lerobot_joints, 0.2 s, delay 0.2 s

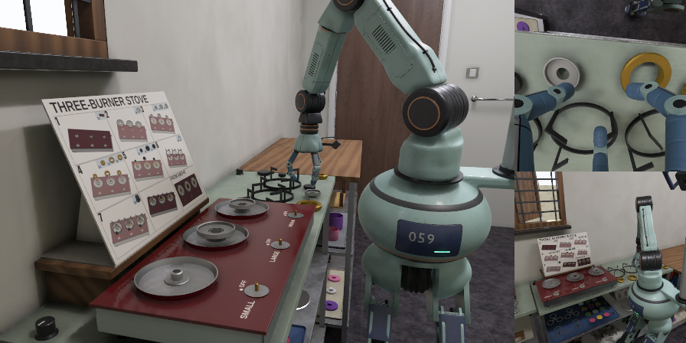R joints 124 35 124 16 26 -113, -247 -339 83, 1 -1 -100, 91 -42 1, 67, tips 0 -42 146, 36 21 146, -36 21 146. Torso joints 285. Base. Camera 1058 -166 408, -94 -25 -23, -26 97 0
{"j1.pos": 123.8, "j2.pos": 35.2, "j3.pos": 124.0, "j4.pos": 15.9, "j5.pos": 25.6, "j6.pos": -113.4, "grip.pos": 47, "thumb_x.pos": 0.0, "thumb_y.pos": -41.7, "thumb_z.pos": 146.1, "index_x.pos": 35.5, "index_y.pos": 20.7, "index_z.pos": 146.1, "middle_x.pos": -35.5, "middle_y.pos": 20.7, "middle_z.pos": 146.2, "t1.pos": 284.7, "forward.pos": 0.0, "left.pos": 0.0, "turn_left.pos": 0.0}

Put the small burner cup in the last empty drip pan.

{"j1.pos": 130.8, "j2.pos": 41.5, "j3.pos": 118.9, "j4.pos": 13.9, "j5.pos": 24.7, "j6.pos": -118.8, "grip.pos": 47, "thumb_x.pos": 0.0, "thumb_y.pos": -41.9, "thumb_z.pos": 146.1, "index_x.pos": 35.8, "index_y.pos": 21.0, "index_z.pos": 146.2, "middle_x.pos": -35.8, "middle_y.pos": 21.0, "middle_z.pos": 146.3, "t1.pos": 284.8, "forward.pos": -0.1, "left.pos": 0.0, "turn_left.pos": 0.0}
